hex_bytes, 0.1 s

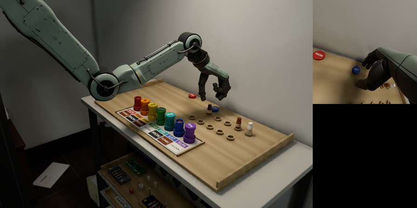R 229 436 1006, -1 100 0, 96 1 28, 51, tips 19 21 149, 31 91 150, 8 91 150, -13 49 80. Base. Camera 528, 0 43 91, 100 0 0

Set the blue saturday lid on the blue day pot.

82984788C80A80D82F8FD800800800800800800800800800800800800800800800
